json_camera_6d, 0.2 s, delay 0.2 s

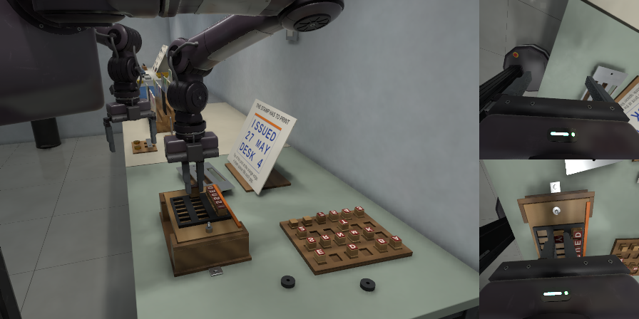R -103 62 799, 2 93 35, 95 -13 29, 17. L -305 -47 1009, 1 93 36, 82 -21 53, 110. Base. Camera 1203, -1 -93 -36
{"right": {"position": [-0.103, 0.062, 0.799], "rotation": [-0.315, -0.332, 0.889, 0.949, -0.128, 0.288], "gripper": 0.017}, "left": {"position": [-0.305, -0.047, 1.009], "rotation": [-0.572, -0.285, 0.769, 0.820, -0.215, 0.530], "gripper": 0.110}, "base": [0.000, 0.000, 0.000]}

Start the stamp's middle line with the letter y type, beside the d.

{"right": {"position": [-0.104, 0.068, 0.802], "rotation": [-0.315, -0.332, 0.889, 0.949, -0.128, 0.288], "gripper": 0.000}, "left": {"position": [-0.305, -0.047, 1.009], "rotation": [-0.572, -0.286, 0.769, 0.820, -0.215, 0.530], "gripper": 0.110}, "base": [0.000, 0.000, 0.000]}
